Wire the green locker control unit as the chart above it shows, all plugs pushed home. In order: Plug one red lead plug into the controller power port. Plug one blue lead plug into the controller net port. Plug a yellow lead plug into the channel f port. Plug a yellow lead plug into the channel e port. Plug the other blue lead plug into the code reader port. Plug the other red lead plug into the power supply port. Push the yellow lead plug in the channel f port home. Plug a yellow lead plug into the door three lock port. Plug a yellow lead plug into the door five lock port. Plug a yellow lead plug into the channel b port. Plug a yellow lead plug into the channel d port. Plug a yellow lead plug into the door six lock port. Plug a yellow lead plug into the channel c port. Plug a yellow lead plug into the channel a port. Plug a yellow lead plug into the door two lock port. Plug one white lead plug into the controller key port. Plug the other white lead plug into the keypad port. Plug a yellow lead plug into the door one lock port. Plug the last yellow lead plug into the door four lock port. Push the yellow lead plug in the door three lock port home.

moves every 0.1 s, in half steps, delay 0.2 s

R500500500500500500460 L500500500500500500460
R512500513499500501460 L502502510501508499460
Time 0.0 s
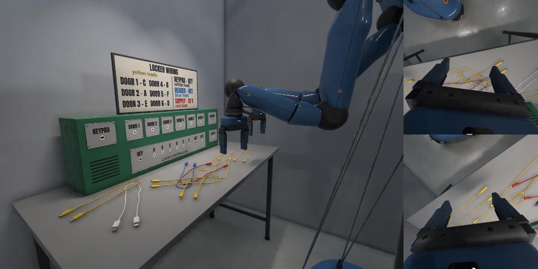C510 R578546514500600500416500446094e650493479 L530546423500600500416500446094e603511399

R529502536497500503460 L507506525503522497460
R552506559498498506500 L513510543505538494500
R573508578498498509500 L518514561508552494460
R587506585498498509460 L524516569511560494460
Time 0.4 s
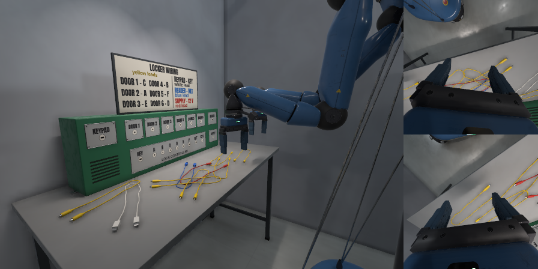C510 R584547521498600499416497446084e654495482 L532548428503600502408503461073e602511400

R596506585498498509460 L528516571511562494470
R602504577499498510473 L531516570512564492500
R606502570501498511500 L535514569512564492500
R607502563504498511500 L539514567512564492500
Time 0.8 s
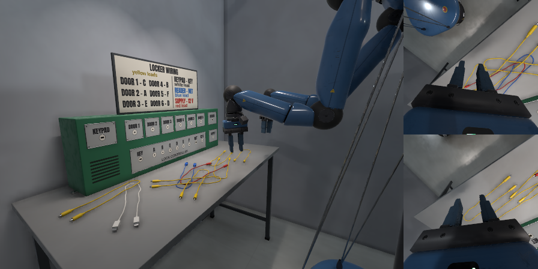C510 R605548540490599497418490444028e668500486 L538552444510599507401510508028e600511402

R613500557505498510500 L545514567515564492500
R618498548506498511500 L549512565516562491500
R620496542506498511500 L552512562516562491500
R622496534509498511500 L555512559516562491500
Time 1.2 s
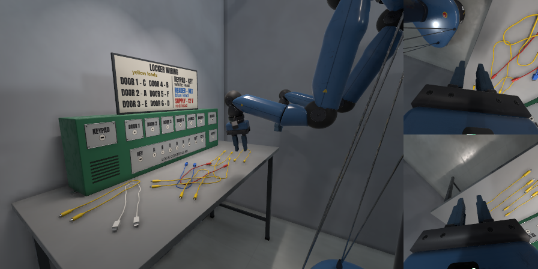C510 R626548551482598499419485443028e678504486 L546555457519598509414512550028e598511404

R623494524510498509500 L556510558518562492500
R627492514512498508500 L557510553518560492500
R626488505515498508500 L558508546518556492500
R624486495516498506500 L550506537515548492500
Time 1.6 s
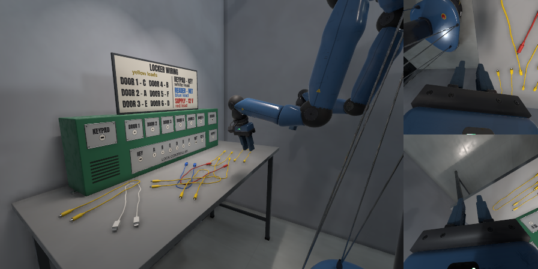C510 R654547558473596505422482440028e691507481 L558557470530595509448508585028e597510408

R625484488517498505500 L540504527511538494500
R623482478519498503500 L525502517508522497500
R620478467520500502500 L510502506504508498500
R611476459521500500500 L503500500
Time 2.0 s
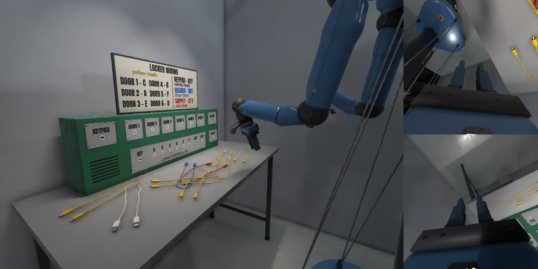C510 R682544557468593517424485437028e699510471 L568559478538592507480501598028e596510412

R597476457521498497500
R577480461518498495500
R553484470512500495500
R530490481505500497500
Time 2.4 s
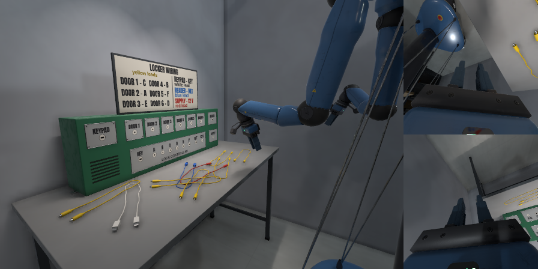C510 R705538548468589531425496434028e700512459 L569559478538592507482500598028e597510412

R511496494501500499500
hold
hold
R500500500
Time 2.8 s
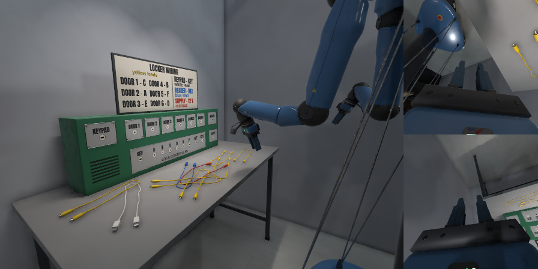C510 R711537545469588535425500434028e699512455 L569559478538592507481500598028e597510412

B501500501
B504499503
B509498506
B513497509
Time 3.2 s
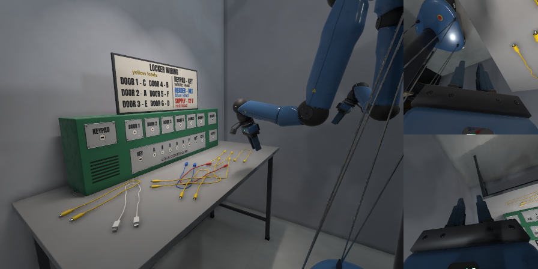C510 R710536546469588535425500434028e699512456 L569559478538592507481500598028e596510412

B517497512
B521496514
B525495517
B528494520
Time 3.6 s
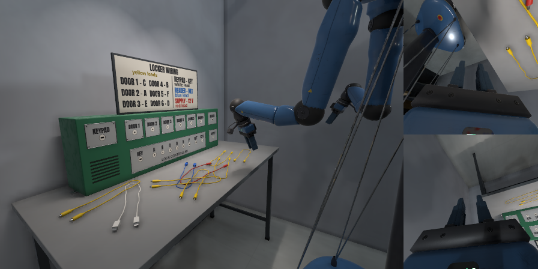C510 R704537553468588534427500432028e696512461 L565559481538592508478500598028e595510415

B531494522
B533494523
B535494524
B537493526
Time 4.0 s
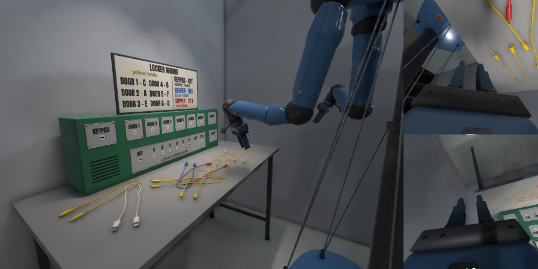C510 R690537567466588532431500427028e688512475 L555559487537592511472500596028e590510423

B539493527
B540493528
B539493528
B539492528
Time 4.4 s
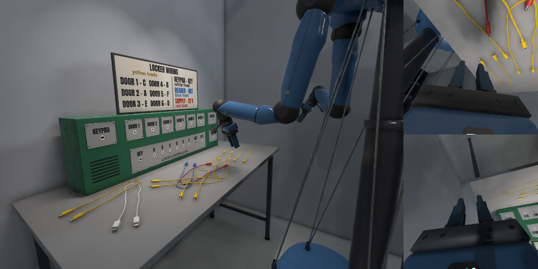C510 R668537587463588529438500421028e673512496 L541559494536592514463500593028e580510434

B539492527
B538493526
B536494525
B534494524
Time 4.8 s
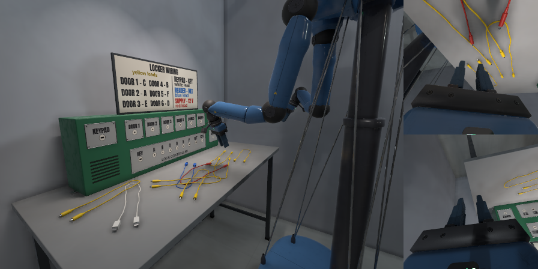C510 R649537601461588526444500417028e662512509 L529559499535592517457500590028e574510441

B532494523
B529494521
B526495518
B523495515
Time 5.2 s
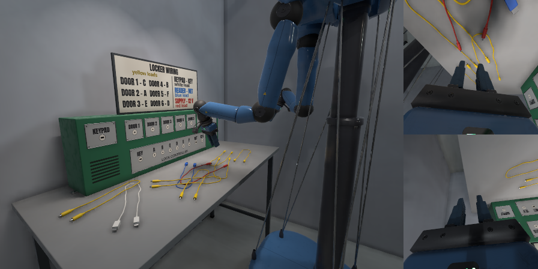C510 R629537613459588523450500413028e649512523 L517559503534592519450500587028e566510449

B519496513
B515497511
B511498508
B506499504
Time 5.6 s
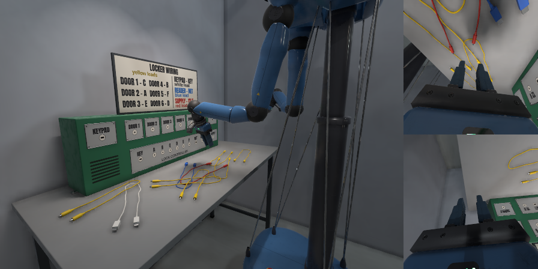C510 R615537621458588521455500411028e638512533 L508559506533592521446500584028e559510454

hold
hold
hold
hold
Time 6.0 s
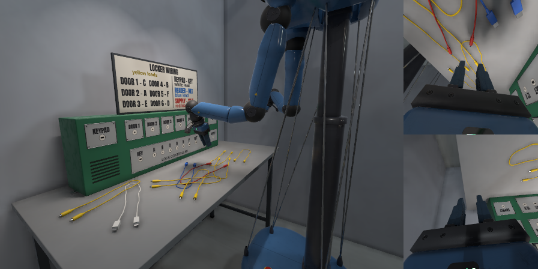C510 R613537622458588521455500410028e636512534 L507559506533592521445500584028e558510455

hold
hold
R500506500 L500506500
R501518499e500518500 L501518499e500518500
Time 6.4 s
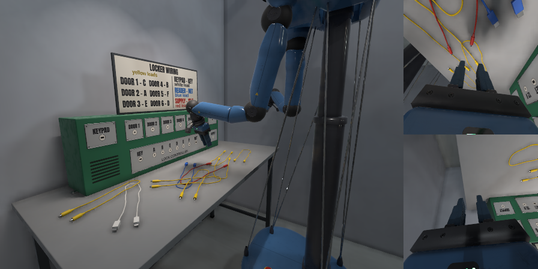C510 R613537622458588521455500410028e636512534 L507559506533592521445500584028e558510455

R501530499e500536503 L501530499e500536500
R500534500e500540503 L500534500e500540500
R499524501e500528503 L499524501e500526500
hold
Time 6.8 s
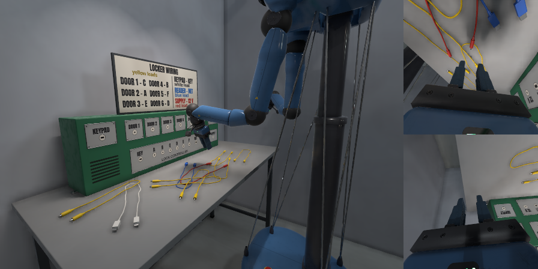C510 R613543621458588521455500411028e636518534 L507565506533592521445500584028e558516455

hold
hold
hold
hold
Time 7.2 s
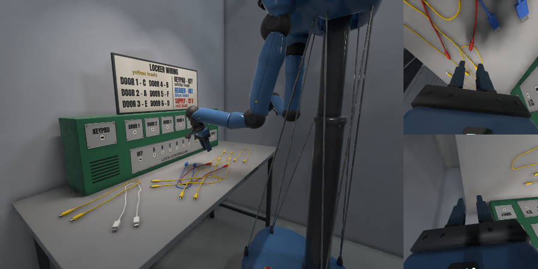C510 R613544622458588521455500410028e636519534 L507566506533592521445500584028e558517455

L499522499
L497542497
L498542496
L498534496
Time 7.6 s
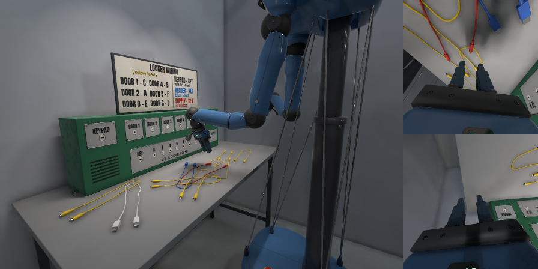C510 R613544622458588521455500410028e636519534 L507569506533592521445500584028e558517455

L500520497
L500508497
hold
L500500500
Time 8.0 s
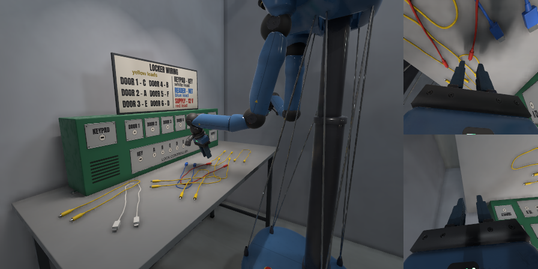C510 R613544622458588521455500411028e636519534 L507575505533592521445500584028e558517455

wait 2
L500516500
L501532501501500499500
L501540501
L501540499
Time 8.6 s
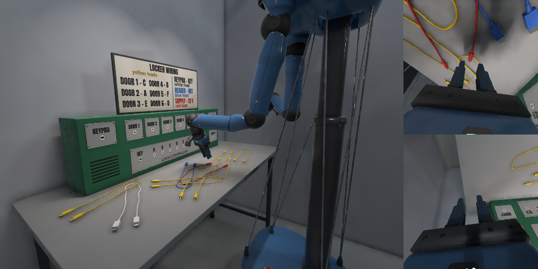C510 R613544622458588521455500411028e636519534 L507577505533592521445500584028e558517455

L501532499
L501522499
hold
L501502499
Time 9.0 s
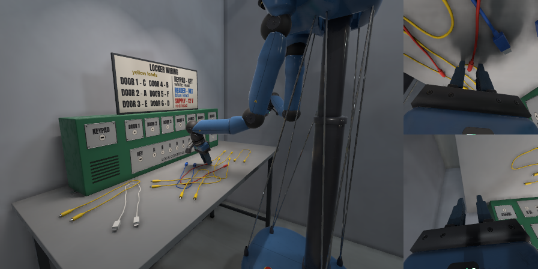C510 R613544622458588521455500411028e636519534 L507586505534592522445500584028e557517455

L500500500500500500472
hold
hold
hold
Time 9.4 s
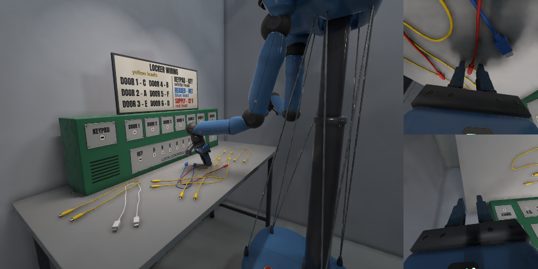C510 R613544622458588521455500411028e636519534 L507587505533592522445500584028e557517455

hold
hold
hold
hold
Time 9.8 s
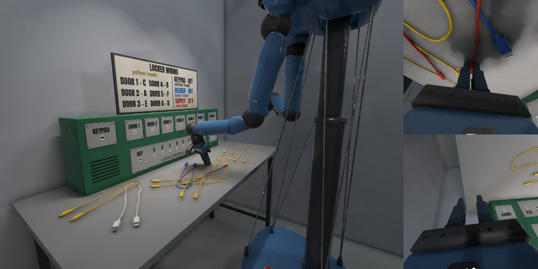C510 R613544622458588521455500411028e636519534 L507587505533592522445500584011e557517455

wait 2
L499472501500498500500
L496446504497494500500
L493446520487478502500
L490460539478458504500
L486476552475448507500
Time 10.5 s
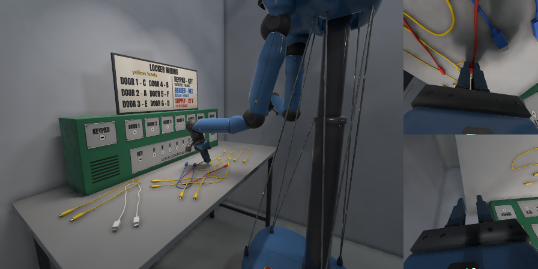C510 R613544622458588521455500410028e636519534 L507581505532592522443500582011e558517455

L485490556476444509500
L488496559479442511500
L491498561482440514500
L494496564490440515500
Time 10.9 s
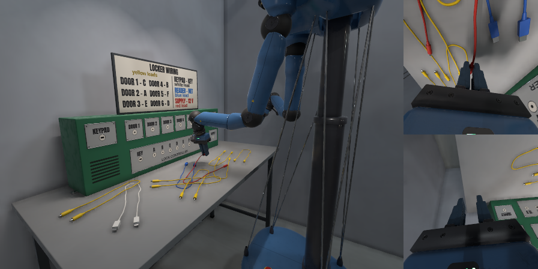C510 R613544622458588521455500411028e636519534 L504575517519597514414510551011e555516461

L496492568494440516500
L500490569497440516500
L503486572500440516500
L507486573505440515500
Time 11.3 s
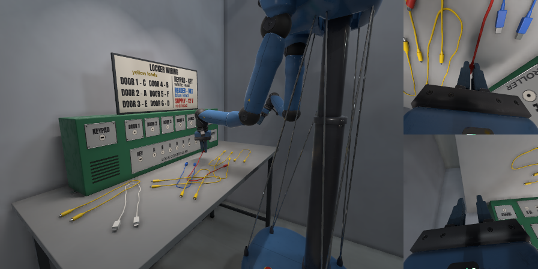C510 R613544621458588521455500411028e636519534 L502574532502599510400502506011e555514468

L509484577511442515500
L515480580515444513500
L518478583518444513500
L522478584522444511500
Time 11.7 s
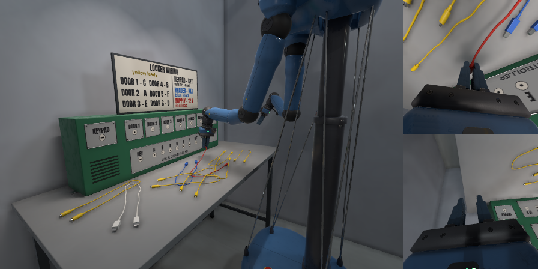C510 R613544622458588521455500411028e636519534 L503572546487599512406492467011e556513473

L522478586526446510500
L518484585527454508500
L510490579524462506500
L495502554516478503500
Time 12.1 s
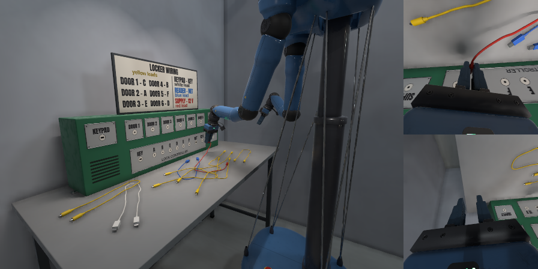C510 R613544622458588521455500411028e636519534 L508567568471594520432494427011e558509484

L479512530507492501500
L482512511
L492504503
hold
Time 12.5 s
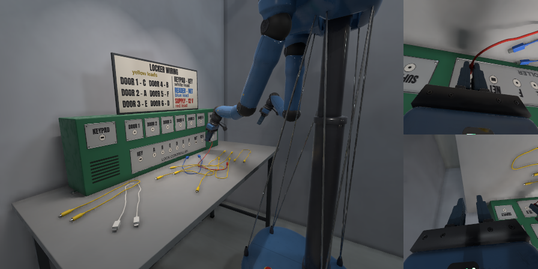C510 R613544622458588521455500411028e636519534 L506568578466591524443500418011e556505491

hold
hold
hold
hold
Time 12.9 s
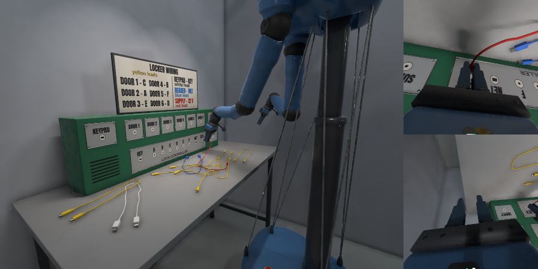C510 R613544622458588521455500411028e636519534 L506568578466591524443500418011e556505491

L496500502
L492500506
L491500508
L492500506
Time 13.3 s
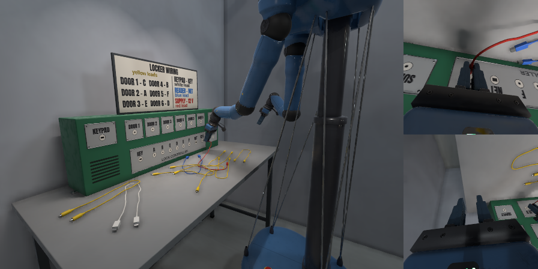C510 R613544622458588521455500411028e636519534 L505568579466591524443500418011e555504492

L492498506
L491498508
L486498509
L481498512
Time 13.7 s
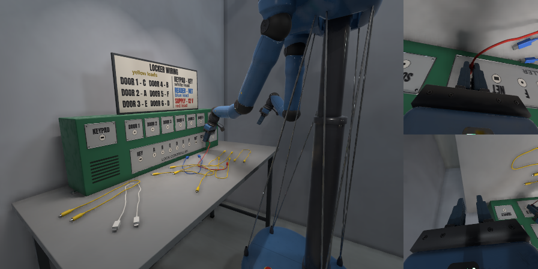C510 R613544622458588521455500411028e636519534 L504568580466591524443500418011e554503494

L478498515
L476498518502500504500
L480498514
L482498511
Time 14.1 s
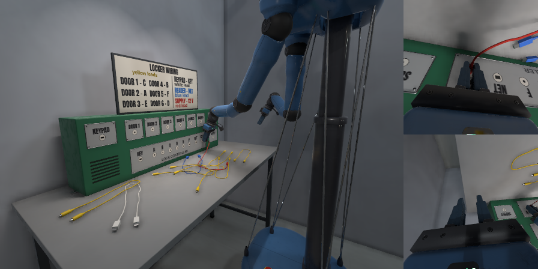C510 R614544621458588521455500411028e636519534 L502568581467591523443500418011e552500496

L493498505
L503498497
L505498497
hold
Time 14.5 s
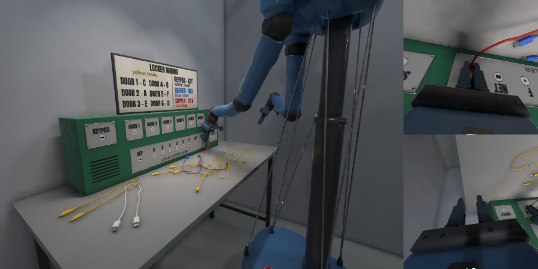C510 R613544622458588521455500411028e636519534 L502568581466591523443500418011e553502495

hold
hold
L501498499 B500500500
hold
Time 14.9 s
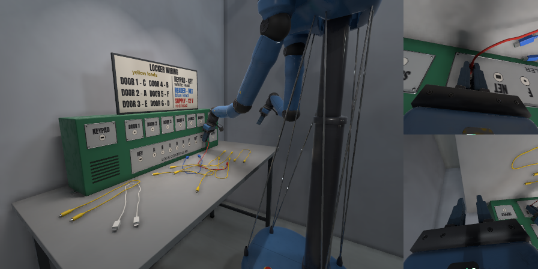C510 R613544622458588521455500410028e636519534 L502568581465591524443500418011e553502494

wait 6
L501498499500500500516
hold
hold
hold
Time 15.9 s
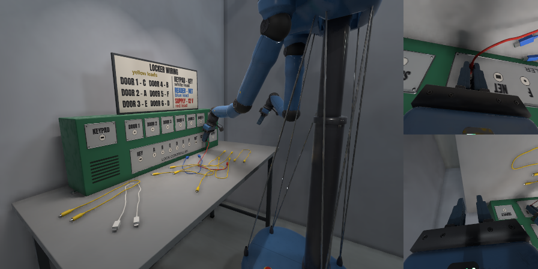C510 R613544622458588521455500410028e636519534 L502568581465591524443500418011e553502494

hold
L500500500
hold
hold
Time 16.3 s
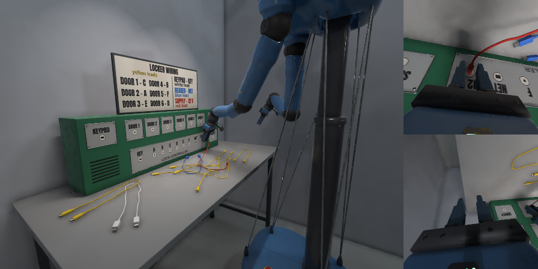C510 R613544622458588521455500410028e636519534 L502568581465591524443500418027e554502494

hold
L511472494500500500505
L519448482500502500500
L509460457496518496500
L490484435490536494500
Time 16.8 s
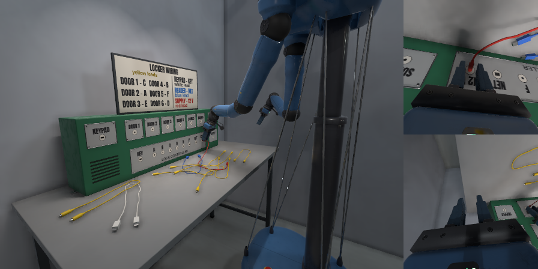C510 R613544622458588521455500410028e636519534 L504564580465591524443500418027e554503493

L474508426491548492500
L466526424493552493500
L466532427497554495500
L470532431503554497500
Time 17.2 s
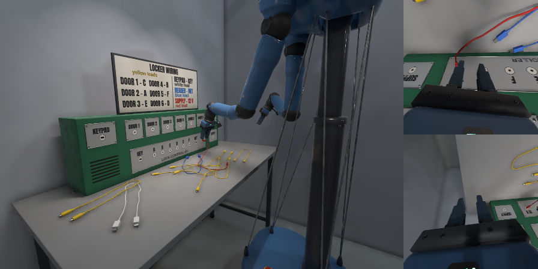C510 R613544622458588521455500410028e636519534 L500563564479594528419499442032e554510480

L476532439506550500500
L483532447506542502500
L489536464504528504500
L493538481503514503500
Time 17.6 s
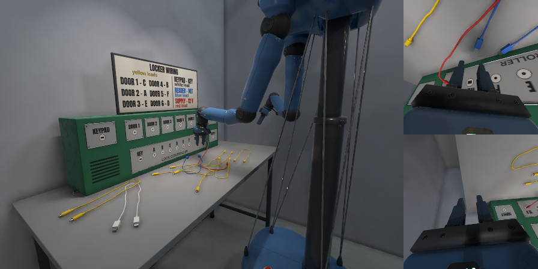C510 R613544622458588521455500410028e636519534 L495569552491593536404501472032e553513472

L499526492501506501500
L500510497500502500500
hold
hold
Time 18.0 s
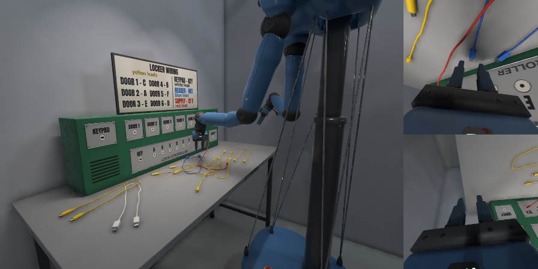C510 R613544622458588521455500410028e636519534 L494576548493592539401500483032e553514468

hold
L499516499500498500500
L499532499
L500540497500496500500
L500540497500494500500
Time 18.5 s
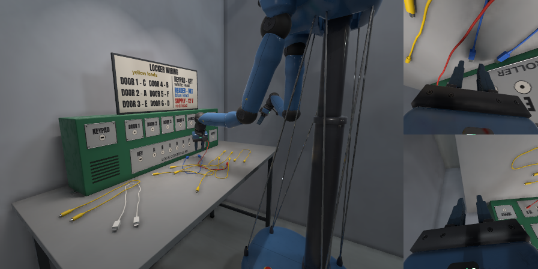C510 R613544622458588521455500410028e636519534 L494579548493592538402500482032e552513468

L501534496
L501522496
L500512497
hold
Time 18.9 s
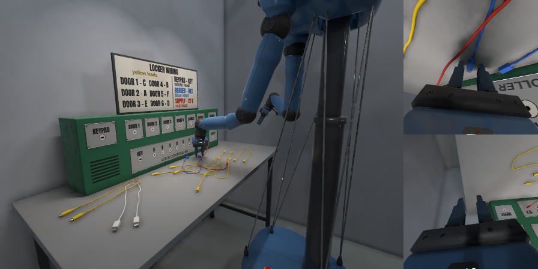C510 R613544622458588521455500410028e636519534 L493587547492592538402500479032e552513469

hold
L500502500500498500469
hold
hold
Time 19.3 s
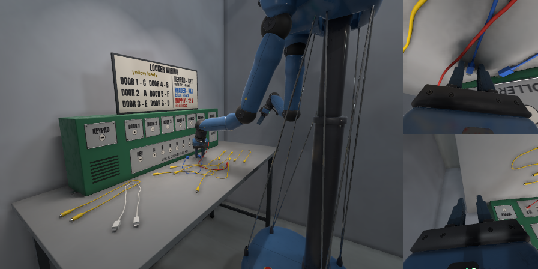C510 R613544622458588521455500410028e636519534 L494587547492592538402500479031e552513469

hold
hold
hold
hold
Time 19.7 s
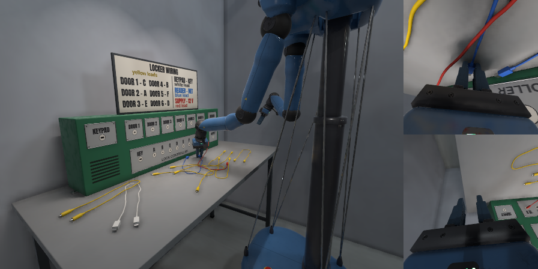C510 R613544622458588521455500410028e636519534 L493587547492592538402500478015e552513469

hold
hold
hold
L500474500
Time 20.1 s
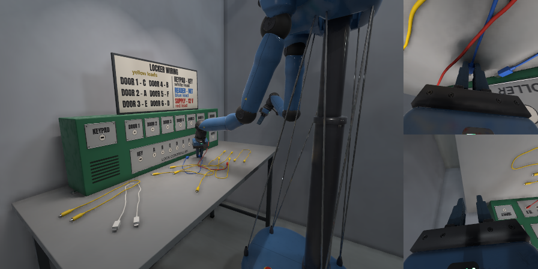C510 R613544622458588521455500410028e636519534 L493587547492592538402500478015e552513469

L500446503500498500500
L508434509496482499500
L519434517494464498500
L525446523496454499500
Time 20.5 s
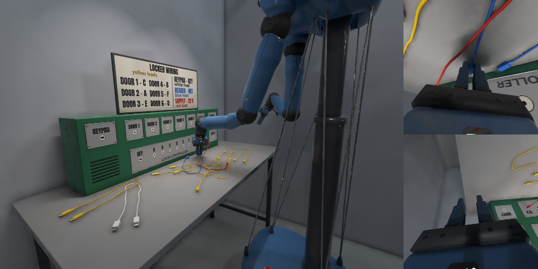C510 R613544622458588521455500411028e636519534 L493582547491592538402500478015e553514468

L526462525497450500500
L523468528500448503500
L517470532504446504500
L506478535509450505500
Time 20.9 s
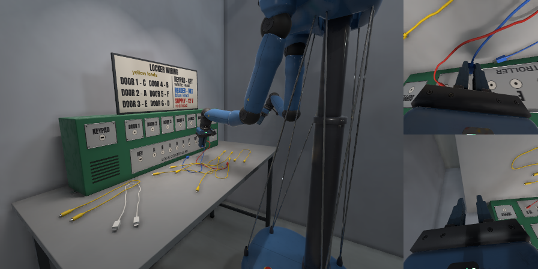C510 R613544622458588521455500411028e636519534 L499569552479593529417499444015e558514470

L494490537509460505500
L481504534506476502500
L474514523
L481512512
